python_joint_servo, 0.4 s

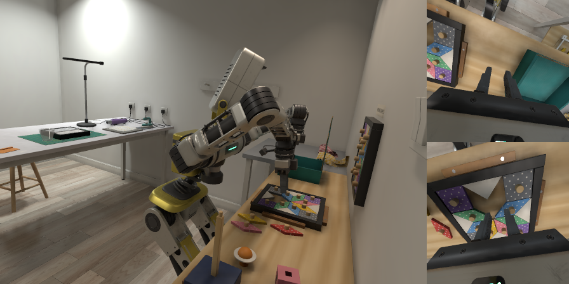R joints 131 7 -109 111 117 -66 90, 325 34 858, 15 1 -99, -6 100 0, 28. L joints 124 68 -92 129 119 -105 73, 293 250 922, 0 0 -100, -16 99 0, 28. Torso joints 224. Base. Camera 486 -866 1214, -46 86 -23, 87 49 9
right.servo_j([2.285, 0.116, -1.895, 1.945, 2.041, -1.157, 1.579])
right.gripper.move(0.028)
left.servo_j([2.161, 1.194, -1.603, 2.250, 2.076, -1.824, 1.282])
left.gripper.move(0.028)
torso.move(0.224)
base.move(0.000, 0.000, 0.000)

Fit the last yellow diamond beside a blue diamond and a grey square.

right.servo_j([2.322, 0.425, -1.947, 2.202, 2.053, -1.178, 1.510])
left.servo_j([2.160, 1.194, -1.604, 2.251, 2.075, -1.823, 1.282])
